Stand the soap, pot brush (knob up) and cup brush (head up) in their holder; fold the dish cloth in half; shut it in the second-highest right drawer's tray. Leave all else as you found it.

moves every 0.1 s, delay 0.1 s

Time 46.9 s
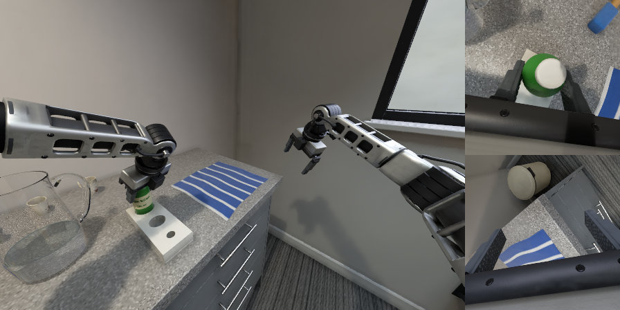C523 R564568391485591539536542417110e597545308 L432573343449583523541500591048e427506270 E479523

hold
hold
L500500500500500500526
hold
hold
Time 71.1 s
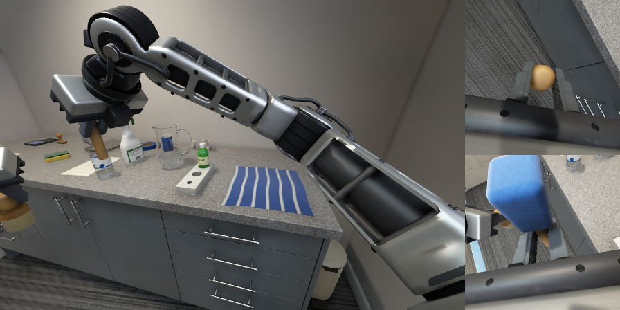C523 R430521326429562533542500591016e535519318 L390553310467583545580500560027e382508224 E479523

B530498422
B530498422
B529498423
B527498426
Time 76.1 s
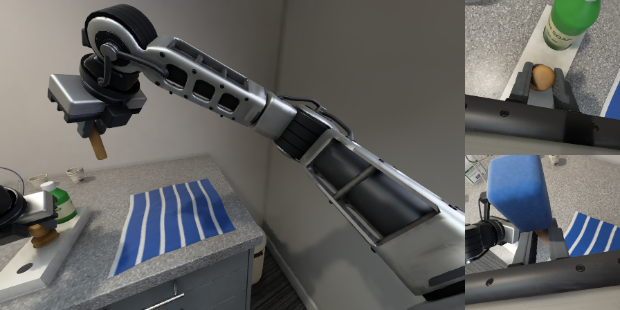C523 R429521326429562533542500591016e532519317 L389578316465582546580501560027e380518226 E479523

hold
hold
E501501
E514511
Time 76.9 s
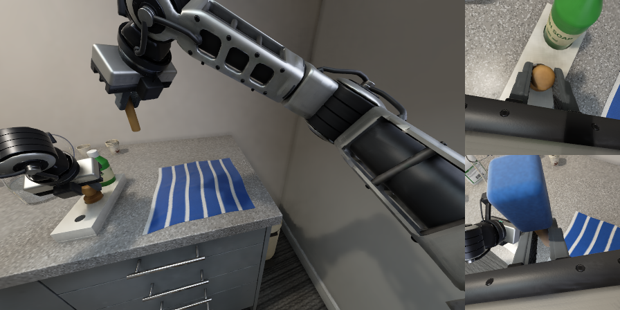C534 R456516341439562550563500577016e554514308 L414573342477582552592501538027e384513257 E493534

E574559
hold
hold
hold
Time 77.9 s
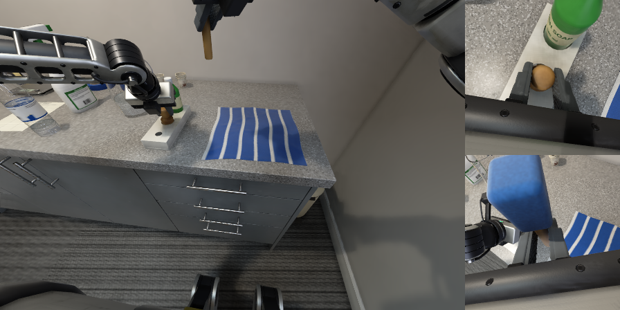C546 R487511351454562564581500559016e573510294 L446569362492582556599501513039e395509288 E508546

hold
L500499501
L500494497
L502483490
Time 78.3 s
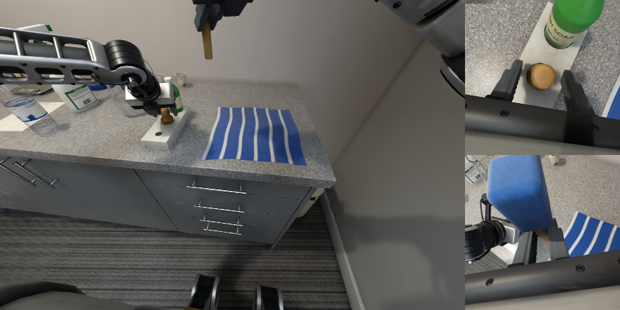C546 R487511351454562564581500559016e573510294 L446568362491582556599501513054e395508287 E508546

L502475486499497498500
L502473489497492494497
L502476496495486490500
L501480503493481488500
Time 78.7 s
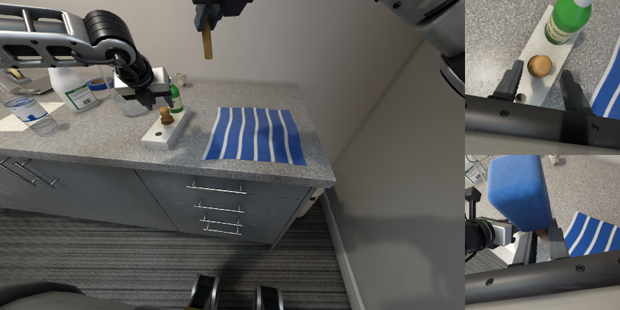C546 R487511351454562564581500559016e573510294 L447557357492585552597494525051e394505285 E508546

L501482507492479487495
L500483508491478487500e513489508
L500483508491476488497
L501482508492476489500
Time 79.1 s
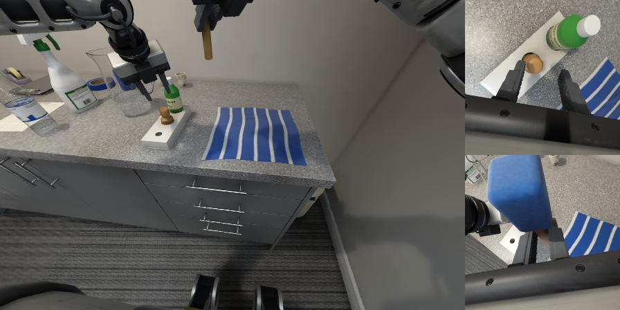C546 R487512351454562564581500559016e573510294 L447550361494592538580482557043e400501288 E508546

L501484508492476490497
L500483508491476490500
L500483508491475491497
L500482508491475493500
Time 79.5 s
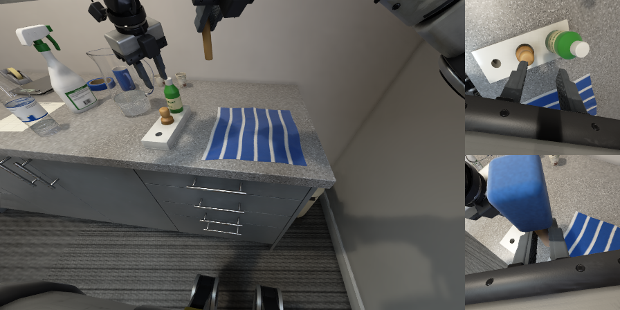C546 R487512351454562564581500559016e573510294 L447542364497597524551481584037e407499293 E508546

R495504499500499500500 L500483508491475494500
R486514497500497500500 L501483508491475494500
R476524495499495500500 L500483508491476496500
R468532494499493500500 L500484508492478497500
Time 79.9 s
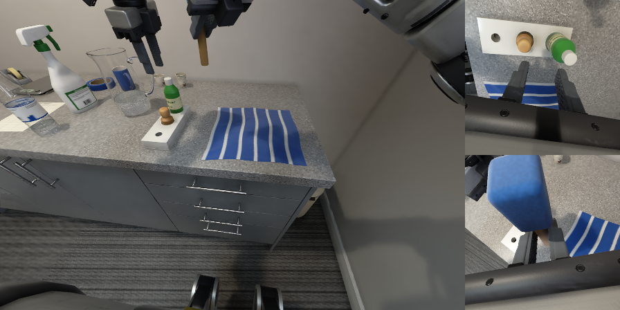C546 R481517350452562561579500562016e570512295 L448535367499600509515491599037e419497299 E508546

R463536493500492499500 L500487506493480498500
R461538492500492499500 L500490504495485499500
R460538492499492500500 L500493503497490499500
R461539492499492500500
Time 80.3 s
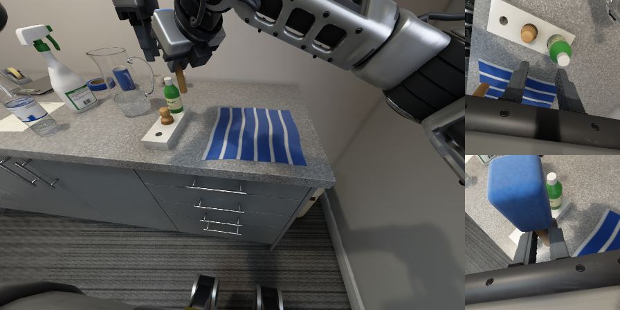C546 R464534347445563555571500571016e561520298 L448530369500600500491500600037e429497303 E508546

R462537492500492500500
R465534493500493500500
R471529494499494500500
R478523495499495500500
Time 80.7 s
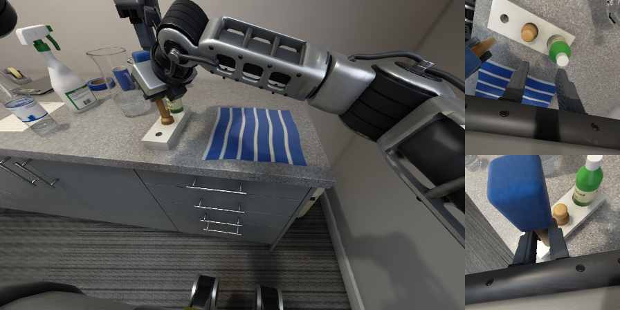C546 R449549344440564548563500578016e551527298 L448530370500600500490500600037e430497303 E508546

R485515497
R494506498500499500500
R499501499
hold
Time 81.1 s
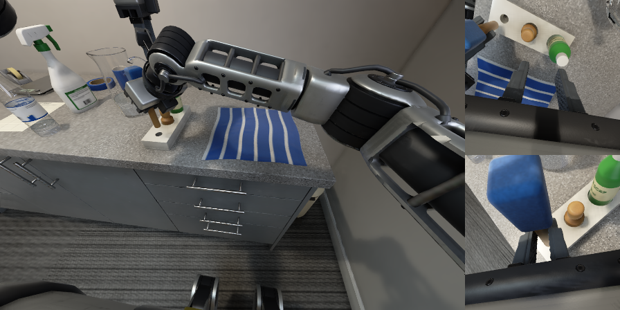C546 R446552343439564546561501580016e548529298 L448530370500600501490499600037e430497303 E508546

hold
R499501501
R499503501
R498504501
R498505501
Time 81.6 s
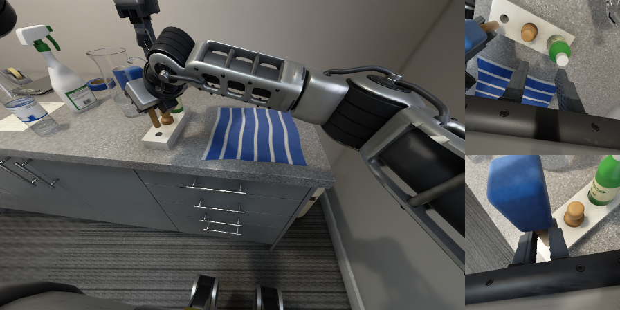C546 R445553343439564546561501579016e547530298 L448530370500600501490499600037e430497303 E508546

R498505502
R498505502
R498505502
R498505501
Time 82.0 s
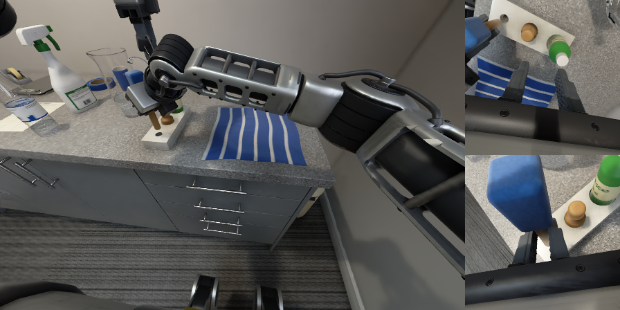C546 R444555344439564546561501579016e546531297 L448530370500600501490499600037e430497303 E508546

R498504501
R497505501
R497505502
R498505502
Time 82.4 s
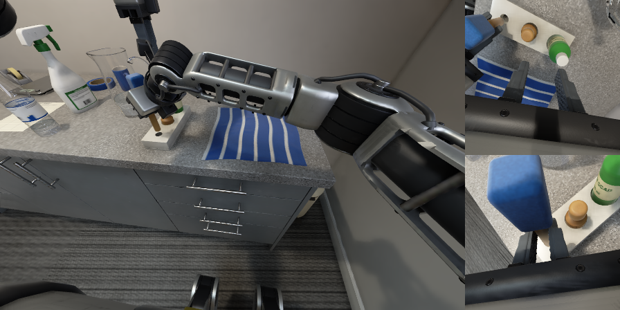C546 R443558345439564546561501580016e545532297 L448530370500600501490499600037e430497303 E508546

R499505501
R499506501
R499506501e497507500
R499505501 Le503498500
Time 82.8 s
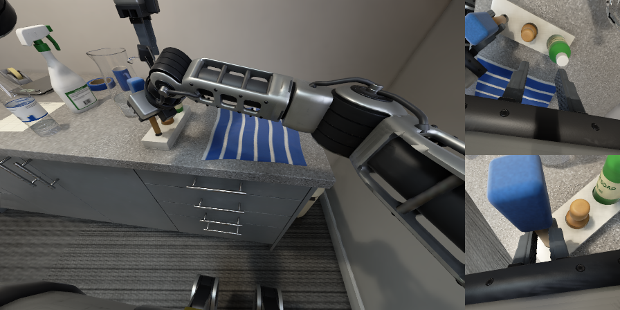C546 R442560345439564546561501580016e544533297 L448530370500600501490499600037e430497303 E508546

R500505500
R500505500
R500506500 L500501500499500500500
R500506500
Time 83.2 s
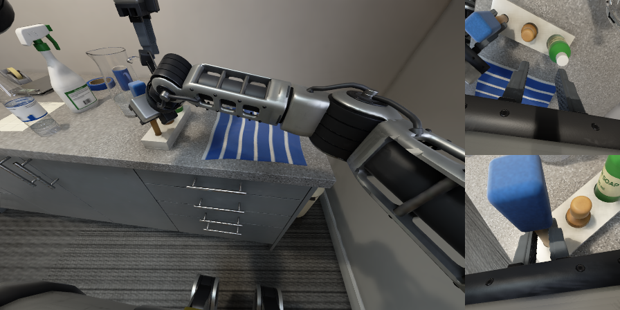C546 R442562345439564546561501579016e544534297 L448529370500600501490499600037e431496303 E508546

R500506500
R500505500
R500506500
R500506500
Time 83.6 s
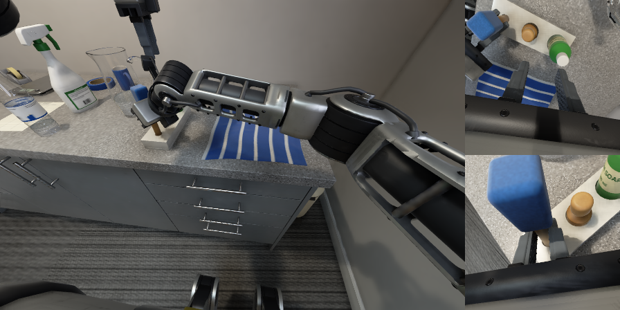C546 R442564345439564546561501580016e544536297 L448530370500600500491500600037e431496303 E508546

R500506500
R500505500
R500505500
R500505500
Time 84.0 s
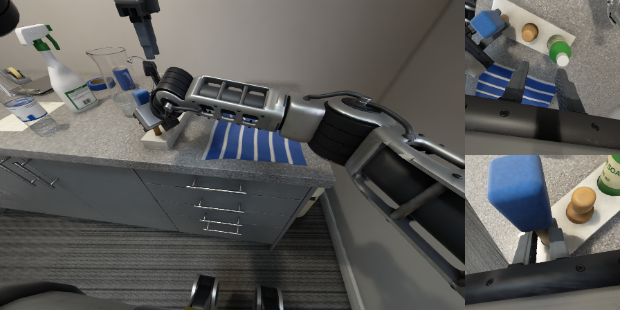C546 R442567345439564546561501579016e544537297 L448530370500600500491500600037e431496303 E508546

hold
hold
R501501500500500500540
hold
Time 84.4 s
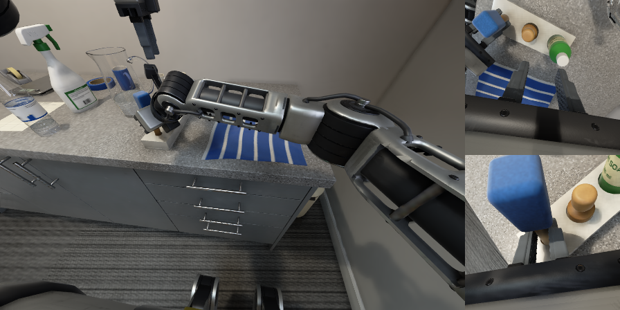C546 R442568345439564546561501580016e544537297 L448530370500600500491500600037e431496303 E508546

hold
hold
hold
R505494496
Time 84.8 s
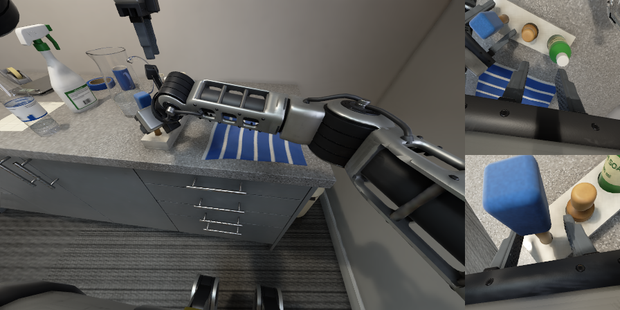C546 R442568345439564546561501579056e545538297 L448530370500600500491500600037e431496303 E508546

R514485490
R524479487498502500500
R531480487494505501497
R535486493488509502500
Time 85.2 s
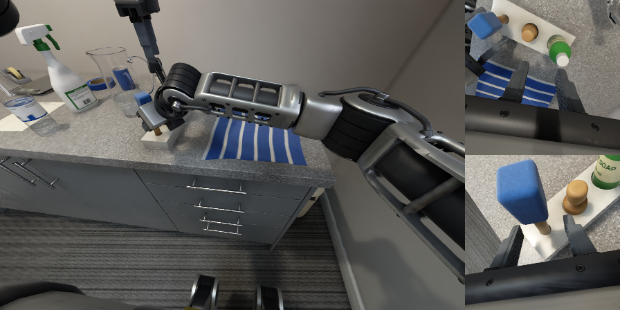C546 R450562341439565546562502578056e554534298 L448530370500600500491500600037e431496303 E508546

R536494500483514504500e523502500
R535499504480518504500
R536502506479520504500
R536501507479520504496
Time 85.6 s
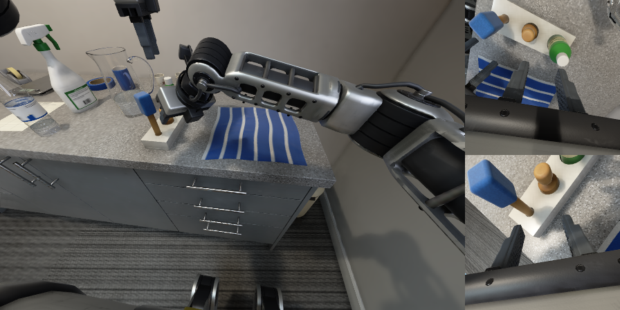C546 R465559341446573542577524559053e564534298 L448530370500600500491500600037e431496303 E508546

R536501507480520503494
R536502508481521502500
R536501508482522502500
R537501507483523502500
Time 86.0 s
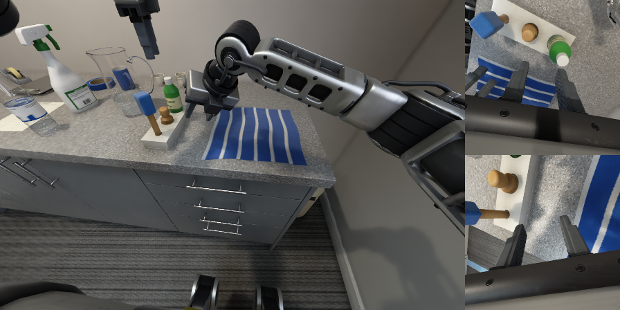C546 R483560345455583534589541518047e571534297 L448530370500600500491500600037e431496303 E508546

R537501507483523501496
R536502507484523500500
R536501507485523500500
R536501507485524500500
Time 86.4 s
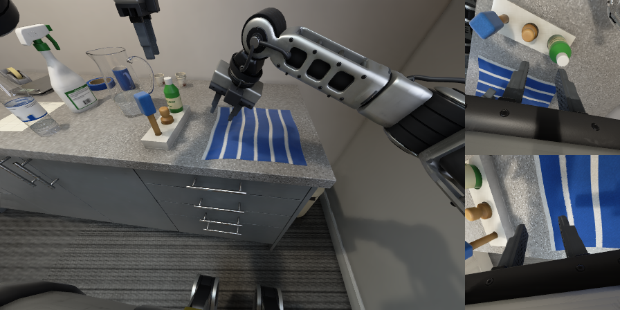C546 R499560348465590527588542476043e577532296 L448530370500600500491500600037e431496303 E508546

R537501507485525499495
R537501507486525499500 L506505499
R536501507488525498500 L515512497500502500500
R536501507488525497500 L525519496500504500500
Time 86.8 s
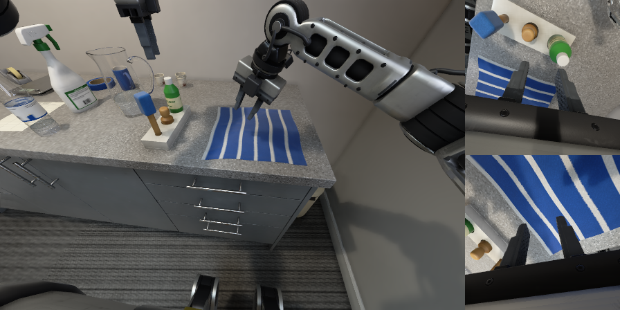C546 R513560350473594520574533441038e580530295 L450531369500600500491500600037e430497303 E508546

R536501507488526497500 L532525495500505500500
R537500507489526497500 L537528495500505500500
R537500506491526496497 L539529494500505500500
R537500506491526495500 L540530494500505500500
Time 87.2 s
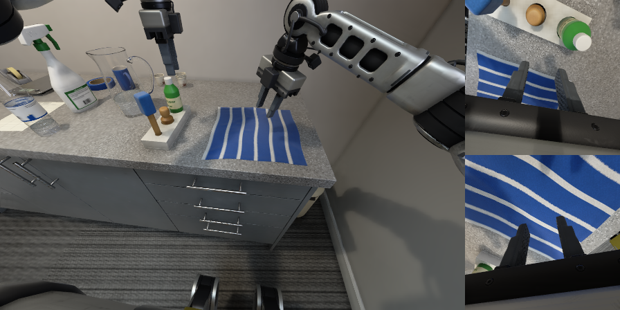C546 R529561353484598511546518413036e583527294 L464542367500600500498500600037e431499305 E508546

R537501507491526495500 L539530494500505500500
R534501507493525495500 L536529494500505500500
R532500506494524494500 L533526495500504500500
R527499505495520494500 L527520496500504500500
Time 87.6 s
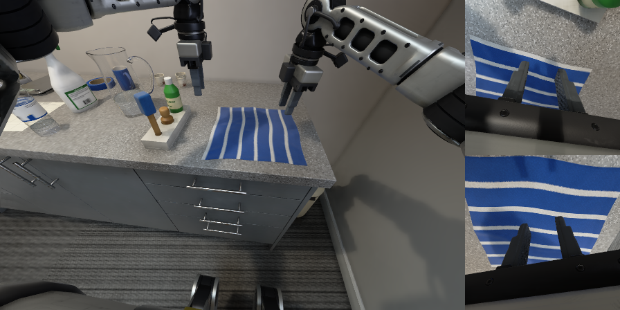C546 R544561356494600504510504401035e582525294 L480555365499600500505500600037e438504308 E508546

R520500504497515496500 L520515497
R512500502498509498500 L512509498501502499500
L505504499
R500500500500500499500 L500500500500500500500
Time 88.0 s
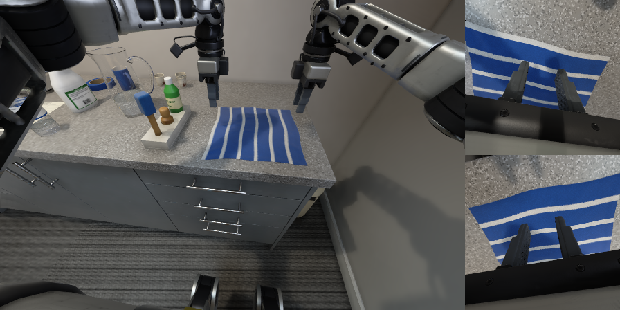C546 R552561358499600499491499400035e581523294 L488560363500600501509499600037e440506309 E508546

hold
L500500500
R501507501 L501508500
R501519501 L504520499
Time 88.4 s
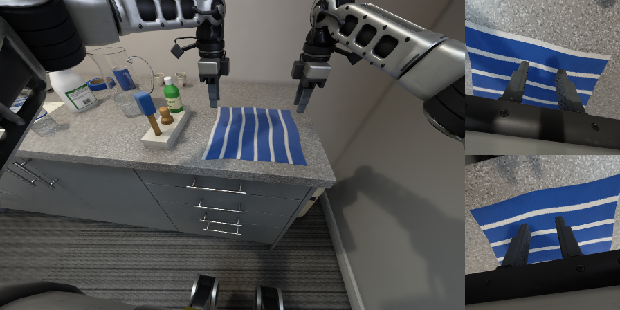C546 R552561358500600500491500400035e581524294 L488561364500600500509500600037e441506309 E508546

R501529501500499500500 L505530499499499500500
R501533501 L505534499e501512503
R501533500 L504533499e501512503
R500531500 L502530499e501511503
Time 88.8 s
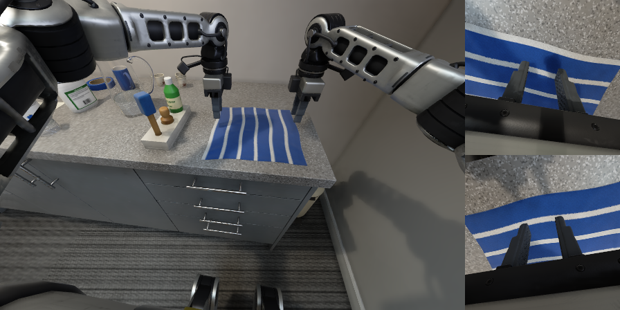C546 R552574358500600500492500400035e583531294 L490574363500600499508501600037e442512311 E508546

R500525500 L501525500
R500518500 L500519500
R500511500 L500511499
L500504500
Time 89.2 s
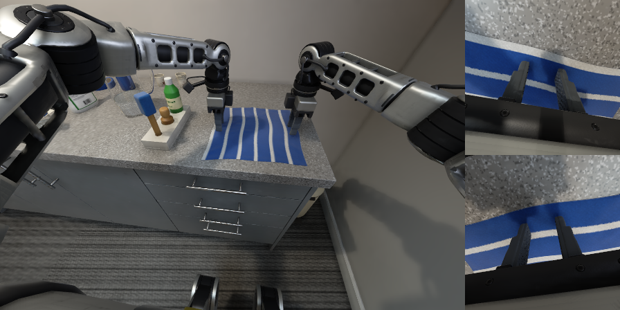C546 R552584358500600500492500400035e584535293 L490584363499600499508501600037e442515311 E508546

hold
L500501500500500499497
R500501500
L500501500500500500500
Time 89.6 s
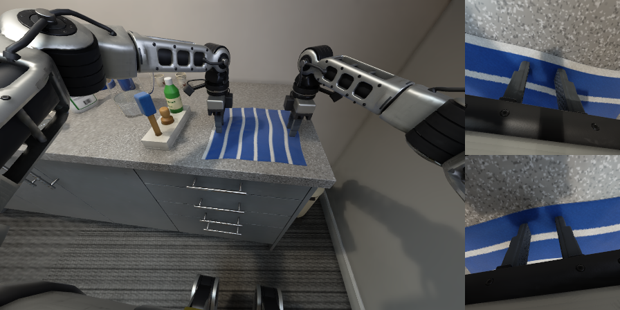C546 R552584358500600500492500400035e584535293 L490584363500600500508500600034e441515312 E508546

hold
R500502500500500500495 L500502500500500500496
R500502499500500500491 L500502499500500500493
R500502498500500500490 L500503498500500500490
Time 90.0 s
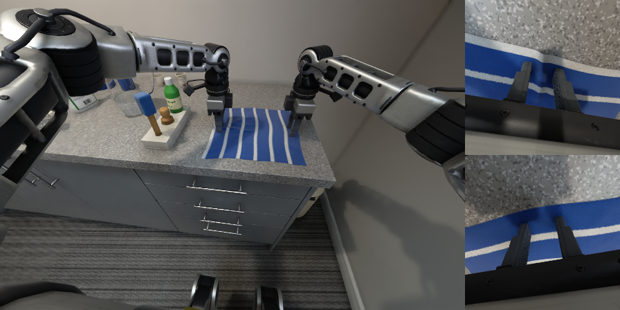C546 R552584358500600500492500400027e584535293 L490584363500600500508500600027e441515312 E508546

R500502497500500500496 L500503497
R500503497500500500497 L499503497
R500503497 L499503496499500500496
R500503497500500500491 L499503496499500500490
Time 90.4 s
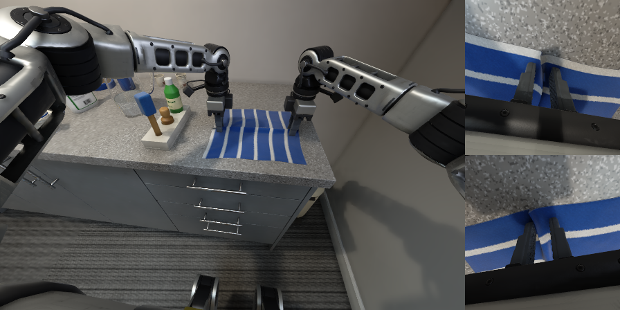C546 R552584357500600501492501400018e585536293 L490584362500600500508500600016e440515311 E508546

R500503496500500500491 L500503496
R500504496 L500504497500500501497
R500504496499500500497 L499504496
R500504496 L499504496499500500494
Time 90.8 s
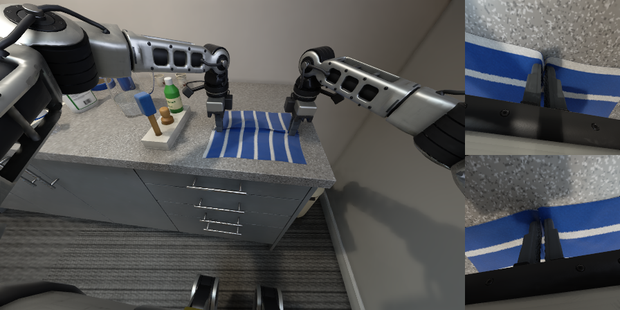C546 R552584356500600501492501400002e587536292 L490584360500600500508500600006e439514311 E508546

R500504496 L499504496
R500504496 L499504496
R501504497
R501504498
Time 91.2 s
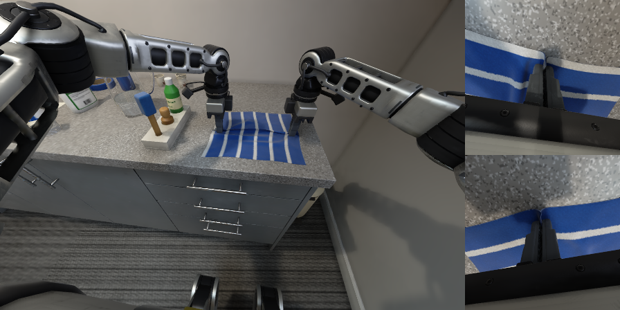C546 R552584354500600501492501400002e588536292 L490584359501600500508500600002e438514311 E508546

hold
hold
R500493499 L500494499
R499482500 L501483500
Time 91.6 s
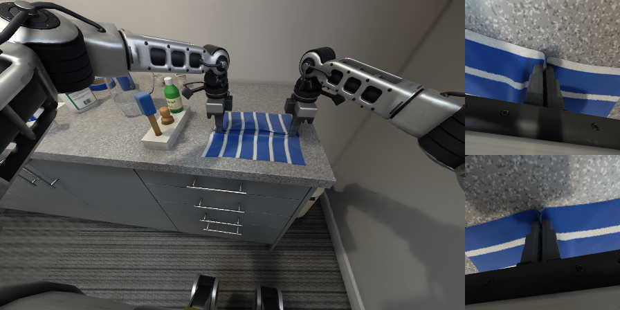C546 R552583354500600500492500400002e588536291 L490583358500600499508501600002e438513311 E508546

R498471503 L502471504
R499466505500501499500 L502465507500501500500
R500462508500502499500 L502462511
R500459510500502500500 L502459514500502501500
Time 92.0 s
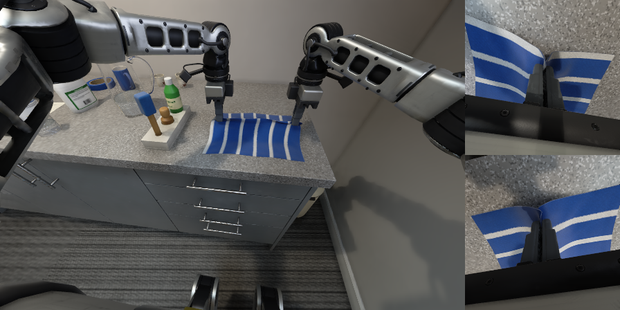C546 R552569356501600500491500400002e585528293 L491569361500600499509501600002e441509310 E508546

R500458511499502500500 L502458514500502501500
R501459510499502500500 L502459514500502500500
R500465508 L501465513500502500500
R501472507500501500500 L501472510
